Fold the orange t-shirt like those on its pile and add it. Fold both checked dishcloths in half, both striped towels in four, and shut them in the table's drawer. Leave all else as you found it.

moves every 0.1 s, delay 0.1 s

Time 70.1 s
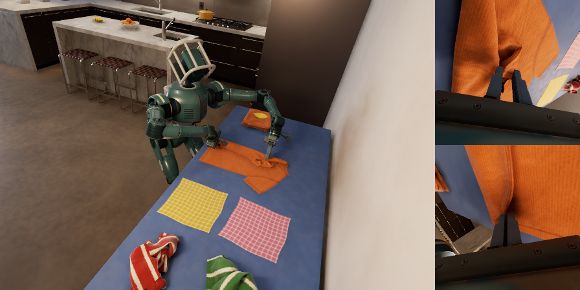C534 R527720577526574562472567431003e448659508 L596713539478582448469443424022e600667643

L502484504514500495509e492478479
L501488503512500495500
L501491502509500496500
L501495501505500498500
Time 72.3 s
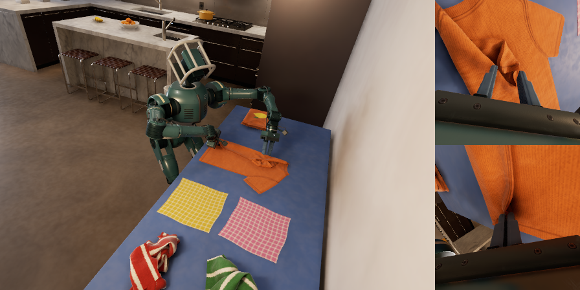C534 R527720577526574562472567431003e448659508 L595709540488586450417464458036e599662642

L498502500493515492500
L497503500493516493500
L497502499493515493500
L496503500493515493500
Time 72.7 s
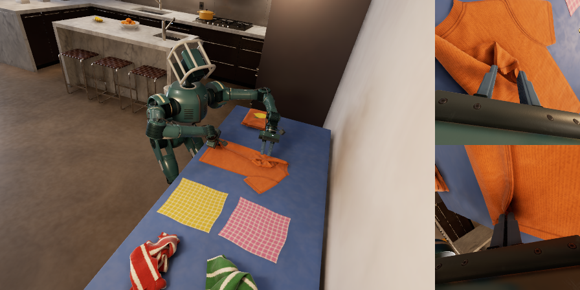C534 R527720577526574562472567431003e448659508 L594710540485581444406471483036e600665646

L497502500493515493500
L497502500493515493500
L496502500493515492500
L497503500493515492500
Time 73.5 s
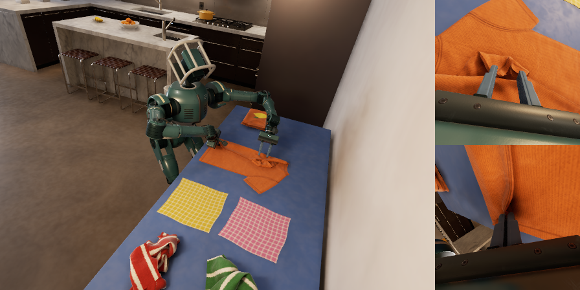C534 R527720577526574562472567431003e448659508 L591712540475573436405493529036e601672650

L499501500497507497500
L499501501497505498500
L499501501498503499500
hold
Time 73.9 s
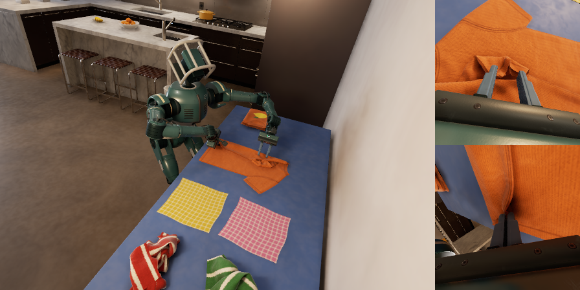C534 R527720577526574562472567431003e448659508 L590712540472571435408499538036e602675651

hold
hold
L499503497e500497495
L498506493
L498509491
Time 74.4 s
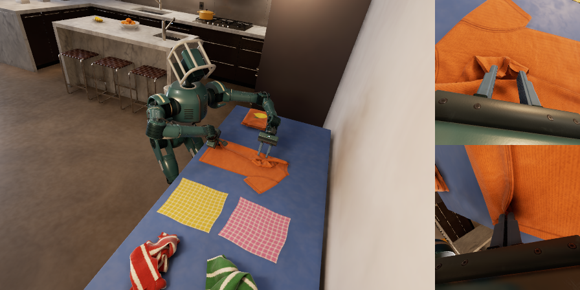C534 R527720577526574562472567431003e449659508 L590713540472571435408499539036e602674651

L497512490
L497512489
L497511489
L497510491
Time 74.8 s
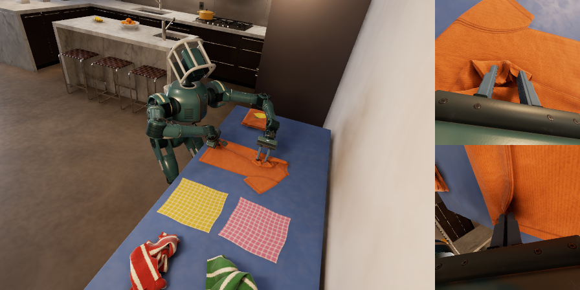C534 R527720577526574562472567431003e449659508 L588717536472571435408499539036e601676646

L497508494500500499497
L499504496
L500501499500500500500
L500500500
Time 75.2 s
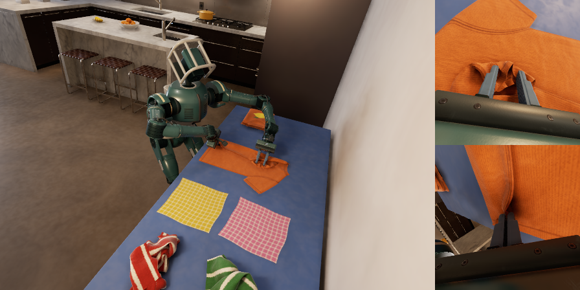C534 R527720577526574562472567431003e449659508 L587721532472571435408500539033e601677643

hold
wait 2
L500500500500500500493
hold
L500500500500500500490
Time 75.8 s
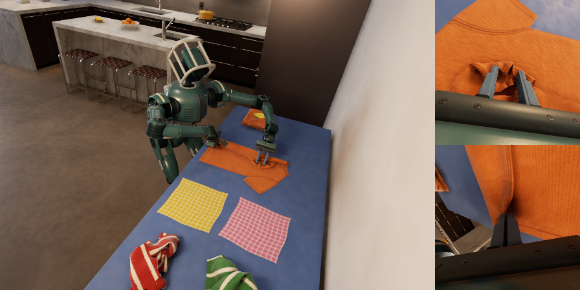C534 R527720577526574562472567431003e449659508 L587721533472571435408499539028e601677643

hold
L500500500500500500503
hold
L500500500500500500491
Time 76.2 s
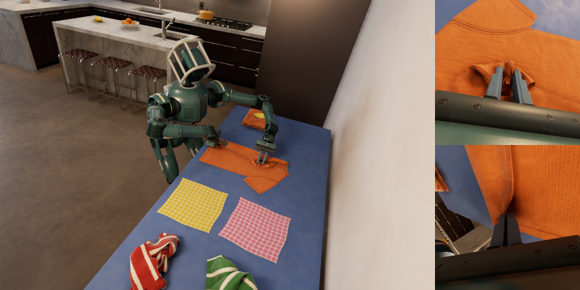C534 R527720577526574562472567431003e449659508 L587721533472571435408499539021e601677643

hold
hold
hold
L500500500500500500496
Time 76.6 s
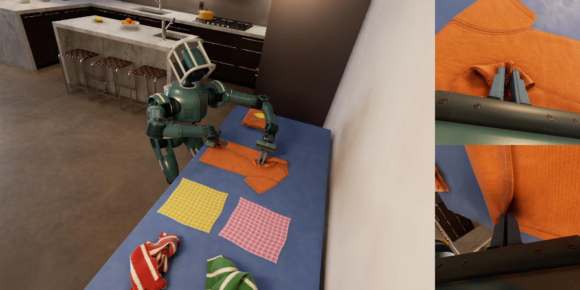C534 R527720577526574562472567431003e449659508 L587721533472571435408499539012e601677643

hold
L500500500500500500503
hold
L500500500500500500495
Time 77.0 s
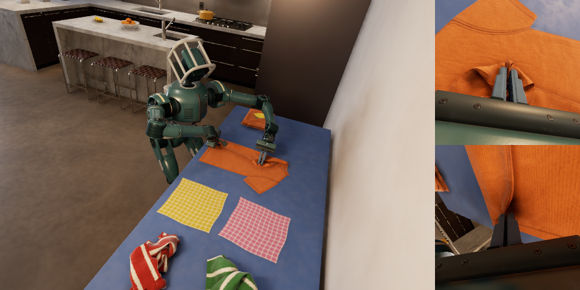C534 R527720577526574562472567431003e449659508 L587721533472571435408499539008e601677643

hold
hold
hold
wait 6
Re499508499
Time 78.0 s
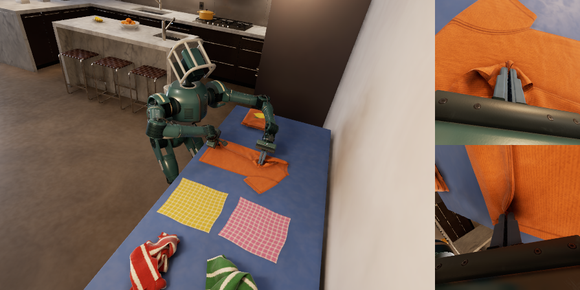C534 R527720577526574562472567431003e449659508 L587721533472571435408499539003e601677643

Re496520496
Re495525495
Re496526496
R500501500e497528497 Le500497499
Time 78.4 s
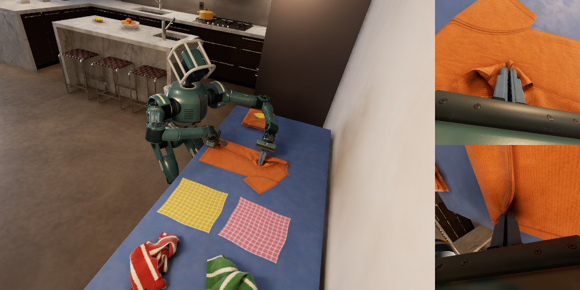C534 R527720577526574562472567431003e447666507 L587720532472571435408500539003e601678643

R500501499e498530498
Re498530500
R500499501499500501500e501525501 L501499500501500500500
R501496502497500502500e507510502 L501496501503500499500
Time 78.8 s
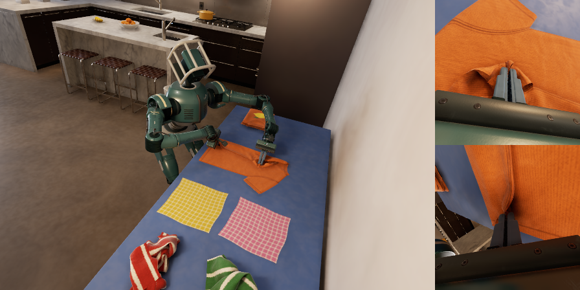C534 R527720577526574562472567431003e446678506 L587720533472571435408499539003e601677643

R502492505495500502500 L501492503506500498500
R502488507494500502500 L502487505508500497500
R502487509492500503500 L503485507509500497500
R504486510490500504500 L505483510510500496500
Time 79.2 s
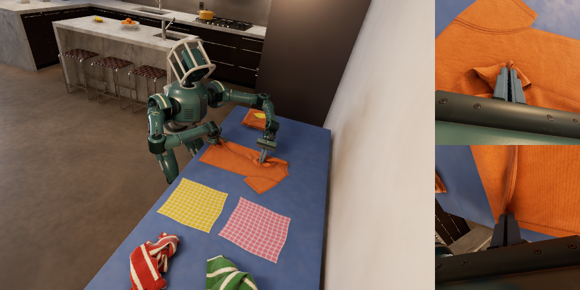C534 R528717579524579557470562427003e451678507 L588717534474577441408499539003e600672641

R505486512489500504500 L507481514512500496500
R505488513489500504500 L507480516513500495500
R505491514489500504500 L508479518512500496500
R505492515488500504500 L509478520509500497500
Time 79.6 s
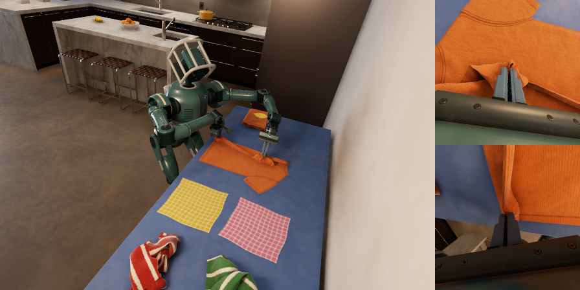C534 R530711583518588543466547418003e462667510 L591709539480587455408499539003e599664639

R506492516488500505500 L510476523507500498500
R506493517488500505500 L512474527505500498500
R506495517488500504500 L514475531504500498500
R506496518489500504500 L514479534503500499500
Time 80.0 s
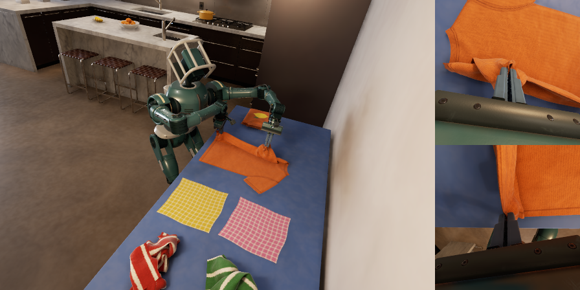C534 R533708590511596526463528412003e476656519 L596698549484592465408499538003e599658643

R507498518489500504500 L514485535503500500500
R507501517488500504500 L514493534501500500500
R506504517488499504500 L514500533499500500500
R506507517489499504500 L513504532497501501500
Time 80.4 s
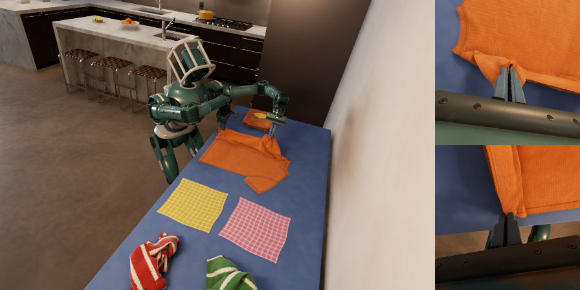C534 R536707598504600509461510408003e488648532 L602692564486594468408499538003e600657655

R506508517490500504500 L511507530497500502500
R506508515491500504500 L509509526497500502500
R505508512493500503500 L508510522
R503507509495500502500 L507509517498500500500
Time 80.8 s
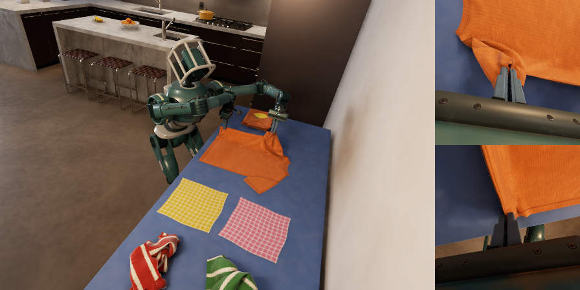C534 R539711605497600493462493408002e498645546 L608694577484592463408499539003e600662668

R502505506496500501500 L504507511
L502503505
hold
L500500500
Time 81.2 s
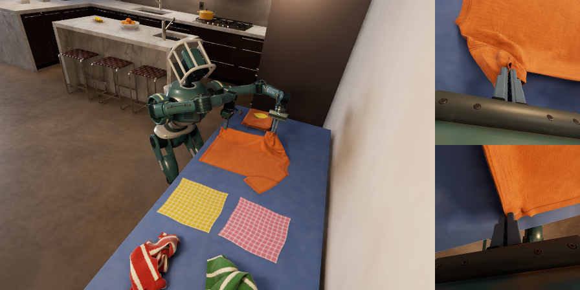C534 R540713608495599487462486408002e501645552 L610697582484591462408500539003e599664674

L500500500500500501500
hold
hold
hold
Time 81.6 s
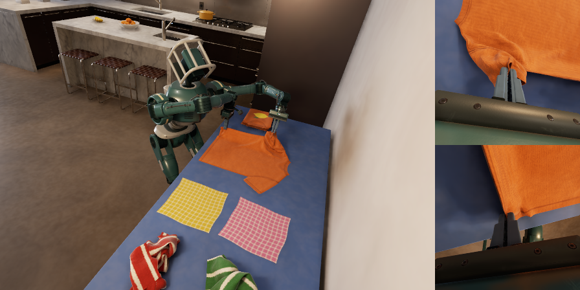C534 R540713608495599487462486408002e501645552 L610697582483591462408499539003e599664674

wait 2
R500499499502500499500 L498501498503500499500
R499499497504500499500 L496502496506500497500
R498498496506500498500 L494502493508500496500e502489483
R498497495508500497500 L493502491510500496500
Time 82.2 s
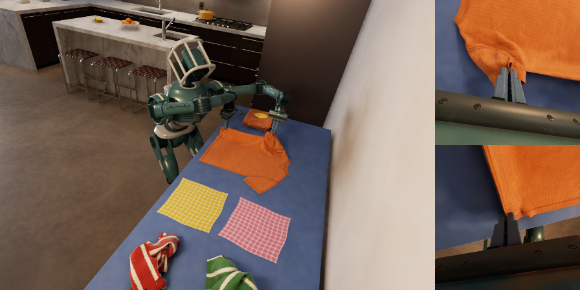C534 R539713607496599490462490408002e500646550 L610698582485593466408499539003e599664671

R497497493510500496500 L491502489513500496500
R497498492511500496500 L490503486514500495500
R497498491511500496500 L490502484514500492500
R496498490512500496500 L491500483514499490500
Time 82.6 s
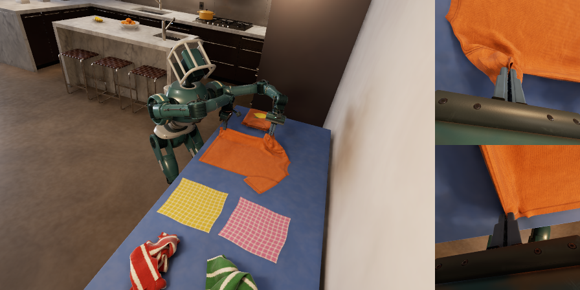C534 R538711604502600505462505408002e494648539 L606699577492598483408499538003e600658659

R495498488512500496500 L492500480514499490500
R495498488512500495500 L493500478514499490500
R496498488513500495500 L492500477514499490500
R495499487513500496500 L491499476514499489500
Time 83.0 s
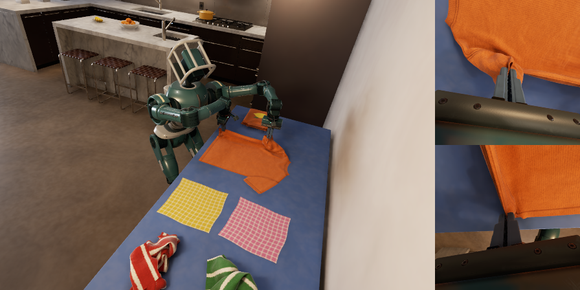C534 R536710600510597522463524410002e485654527 L602699568508600504407505538003e597652641

R495500486512500496500 L491503474513499488500
R495501486512500495500 L490507472511498487500
R494503486512500495500 L489512471510497486500
R494506485512500496500 L489516470510497486500
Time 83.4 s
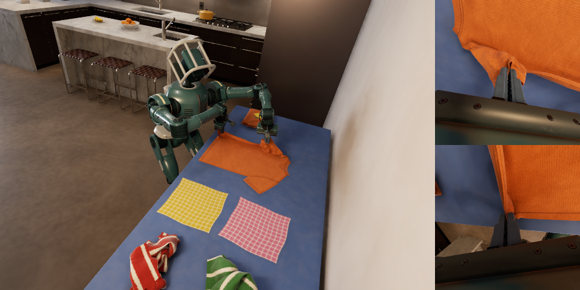C534 R534710594517590540466544417002e473663516 L597701557525594523408515537003e587650619

R494508485512500496500 L489519470508498487500
R494510485511500496500 L490522472506498489500
R495512486509500497500 L492523476504498491500
R496514487507500497500 L493524480502499492500
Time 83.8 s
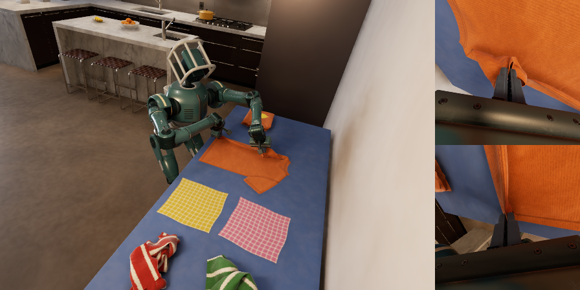C534 R531713587523580556470560426002e459675509 L592709544541584536411528536003e573656599

R496514489506500498500 L495521484501499494500
R496512492504500499500 L496517488501499496500
R498507496502500499500 L498510494501500497500
hold
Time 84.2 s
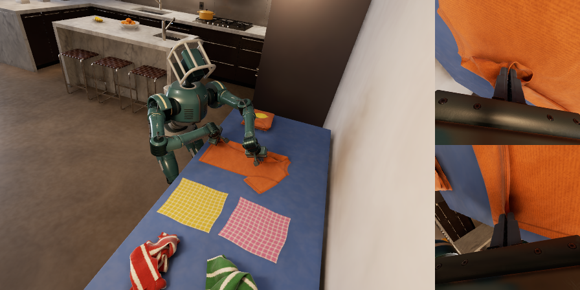C534 R529719582526574563472568432002e451683507 L589718537548578539413536535003e563665590

hold
R500500500
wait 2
R500500499500500500506 L500500499500500500510
R500500499500500500510 L499500498500500500514
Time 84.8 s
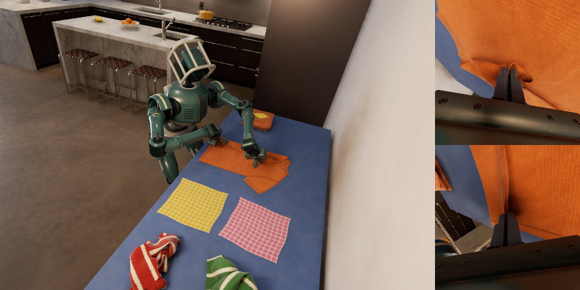C534 R529720582526573563472568432002e450684507 L589719537549578539414537535003e562665589

R500499499 L499500498
R500499499500500500506 L499500499500500500511
L500500499
R499499497 L499499497499500501500
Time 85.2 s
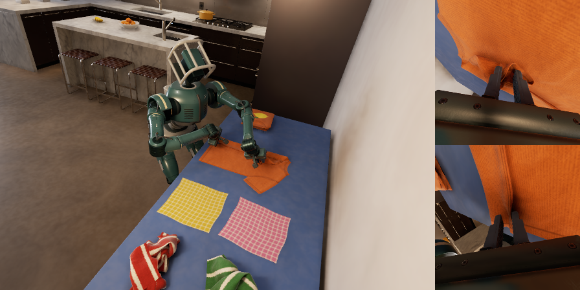C534 R529719582526573563472568432019e450684507 L588719536549578539414537535025e561666589

R496497491499500501500 L497495494497501501500
R494494485498500501503 L496491492494503502505
R494493483497500501500 L495490491493503503500
R494492483496500501500 L495489491493503503500
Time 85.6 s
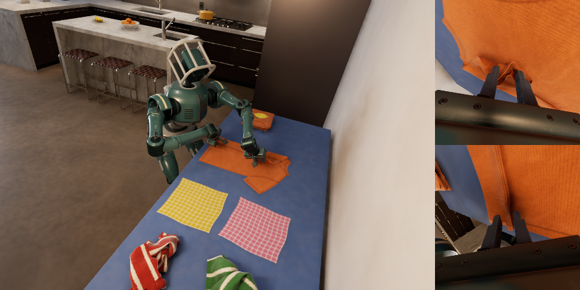C534 R527718578525574562472567431021e447682507 L587717534548580535414537535030e561664589

R494486485492495500500 L494485497493503505500
R495479488488490500503 L495481504493502507500
R497477490485488500500 L495479508493502508500
R497477490485487499500 L495479507494503508500
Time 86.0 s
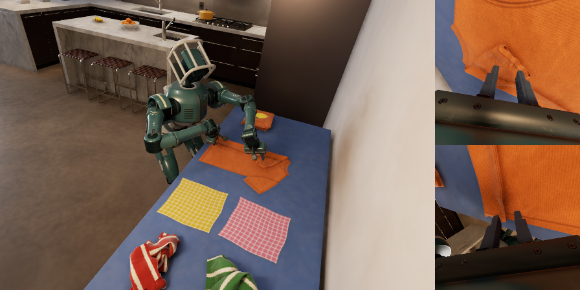C534 R525712571521581554477558422024e446676506 L585710533543587524412533535030e567657594

R496477489486487499500e511472505 L494479507494503509500e515483521
R496476489486487500504 L494479507493502509500e514484521
R496476489485487500500 L495478508493502508500
R497476489486488499500 L495479508494503508500
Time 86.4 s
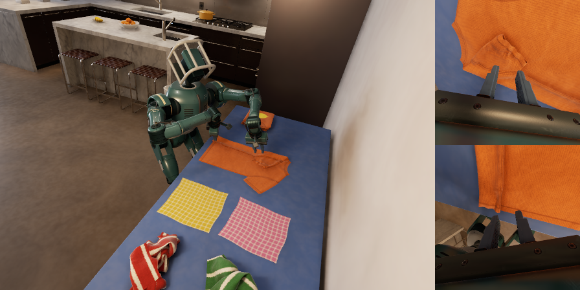C534 R523701567512592538494539408028e452664508 L582701536532594514410525536030e574650603

R497476489486488499500 L494479507494503509500
R497478489487489499500 L494480506494502508500
R499487494492493499500 L497488504496501505500
R499496498497497500500 L499496502
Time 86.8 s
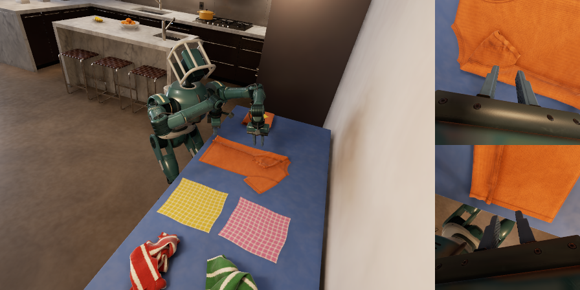C534 R521691562507598519511518402028e455654511 L580691539520598504409517538030e580646611

R500500499 L500501500
hold
hold
B500497506
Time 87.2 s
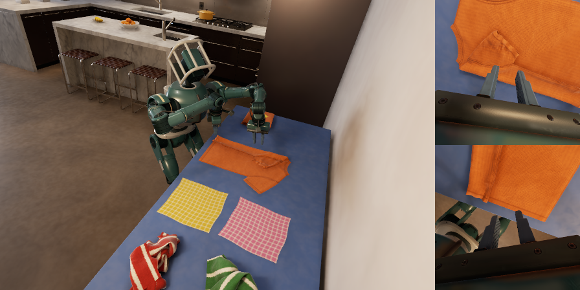C534 R521690561507598516514515402028e456653511 L580690540518598502409516538030e581646612

B500493515
B501488525
B502483535
B503478545
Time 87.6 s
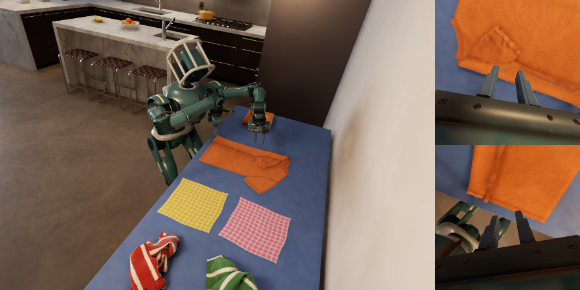C534 R522690561506598517518515403028e459653509 L581690543518598503407516534030e579646615

B504475553
B504472560
B505469566
B505466570
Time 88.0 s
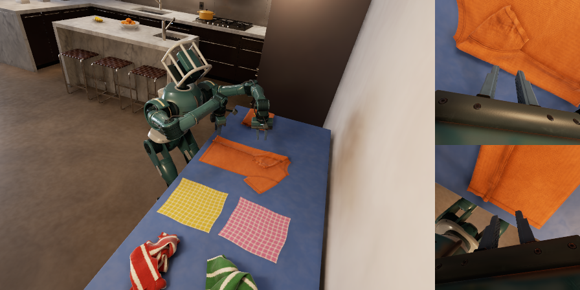C534 R525690562503598517533516407028e471653500 L587690553517598506403516519030e573646624

B505465573
B506464575
B506465576
B506465574
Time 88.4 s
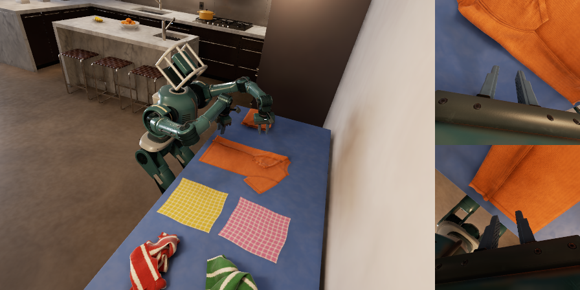C534 R529690563499598518553515417028e490653491 L591690568516598510401516496030e562646634

B505467571
B505469567
B505471562
B504474555
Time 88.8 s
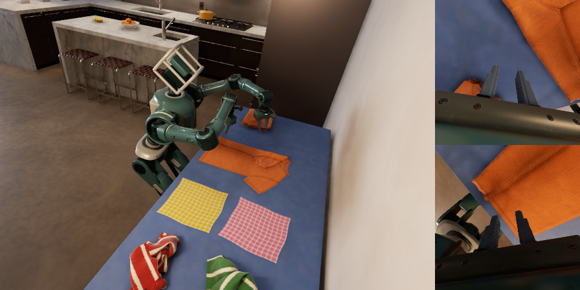C534 R533690566495598517570516430028e511653486 L592690584513598513405516475030e549646642

B503478546
B502482537
B501486528
B501491518
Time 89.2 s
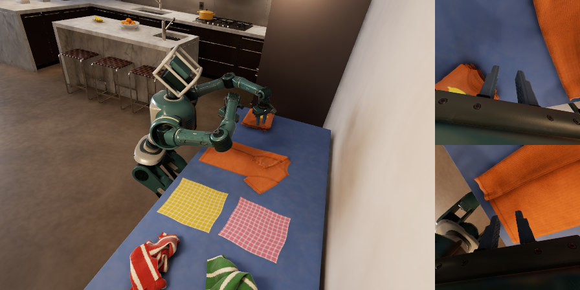C534 R535690567493598516580516441028e525653486 L591690594511598515409516461030e540646646

B500497508
hold
hold
hold
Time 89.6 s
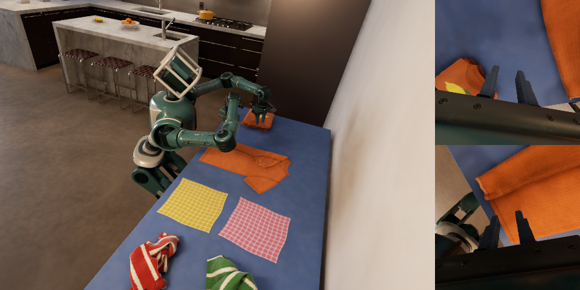C534 R535690568492598516582516444028e528653486 L591690597510598515411516458030e538646646

hold
hold
R503502493500497500500 L493502495500498500500
R507504486500494499500 L485504489499496500500
R511505479499491498500 L479505484498495500500
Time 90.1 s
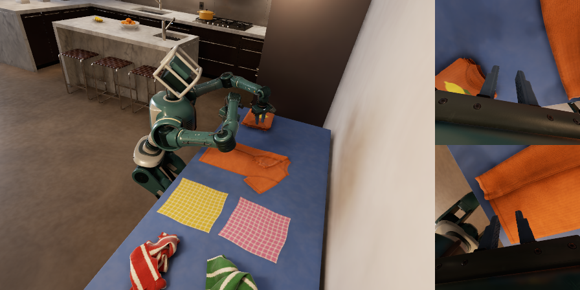C534 R536690567492598516583515446028e528654485 L589691596510598515411516457030e538646646

R513506474499488498500 L474506481498493500500
R516508469499486498500 L468507477498492501500
R519510464499485498500 L464508472498491501500
R520510461498483498500 L461509470497490501500
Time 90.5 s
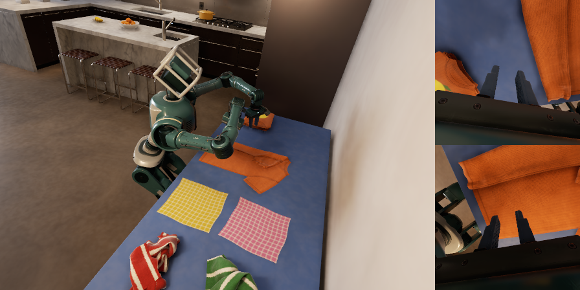C534 R541693556492599513591513461028e525659478 L578693588508599513416514448030e537645647

R520510460498482497500 L459510470497489501500
R521510461499482497500 L459510470497489500500
R521511460499482498500 L459510469497489500500
R521511460498482497500 L459510469497489501500e500495482
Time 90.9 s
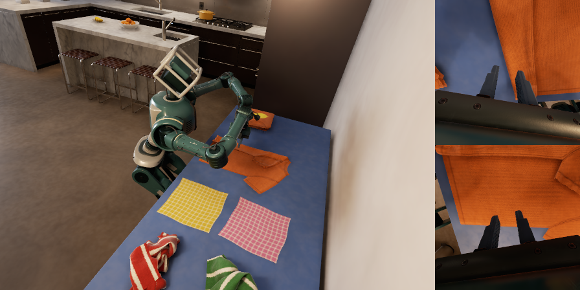C534 R550697538493599510599509486028e519664469 L559698576506599510425511435030e538644643

R521511460498482497500 L459510470497489501500e499494480
R521510460498482497500 L459510470497490501500e499495478
R521510460499482497500 L459509469497490501497
R521510461499482497500 L459509469497489501497
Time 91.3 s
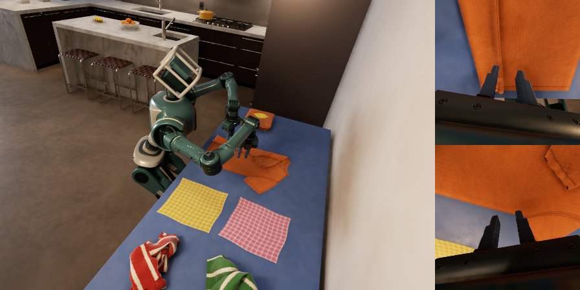C534 R559702520494600505599505513028e513669462 L540702563503600507436508423030e537642634

R520510461498482497500e490502491 L460510470497489501500
R520510462498483498500 L461510471497490501500
R520509464499484498500 L463509472497490501500
R517509468499485498500 L467508475497491500500
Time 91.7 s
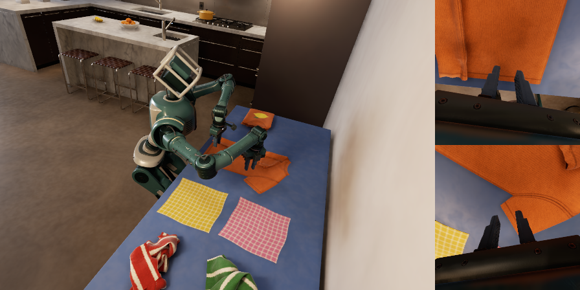C534 R567706502497600502592502538028e509670458 L522707550501600504450504414027e535640621

R514507473499487497500 L472506479498493500500
R511505479499490498500 L478505484498494500500
R509504484499493499500 L484504488499496501500
R505502492499496499500 L492502494499498501500
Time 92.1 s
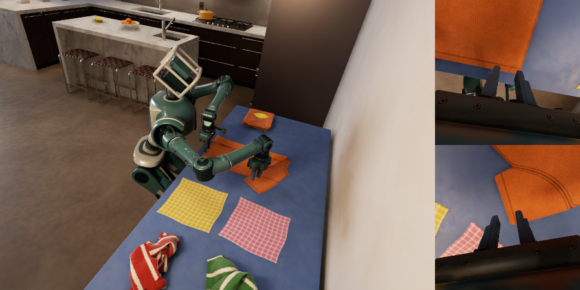C534 R573710490499600501583500555028e507672457 L509710541501600500460501408027e532639611

hold
L500500500
hold
hold
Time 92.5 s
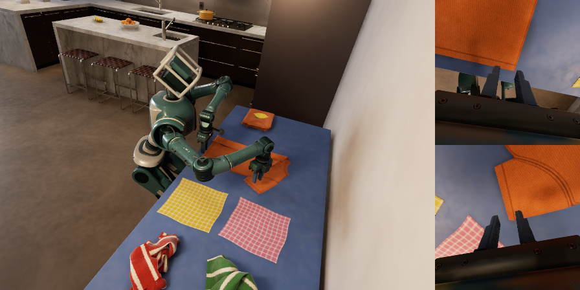C534 R574710488500600500581500558028e507672457 L507710540500600500462500408027e531639609

hold
R501500500
hold
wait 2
R501505501 L500505500
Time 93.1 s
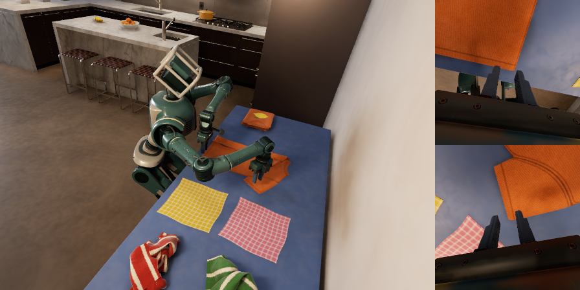C534 R575710488500600500581500558028e507672457 L507710540500600500462500408027e531639609

R502511502 L499511499
R503517503 L499516499
R503520504 L499519499
R503521504 L499520499
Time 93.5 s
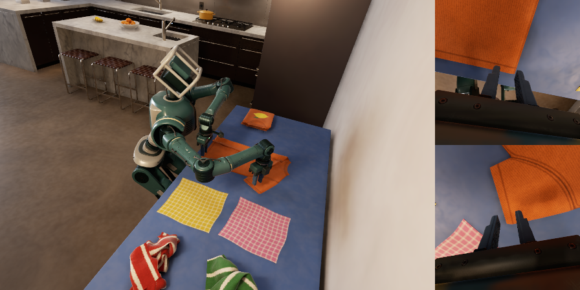C534 R576716489500600500581500558028e507673457 L506715540500600500462500408027e532641608

R503520504 L499520499
R502517503 L499516499
R502513502 L499512499
R501507501 L499507500
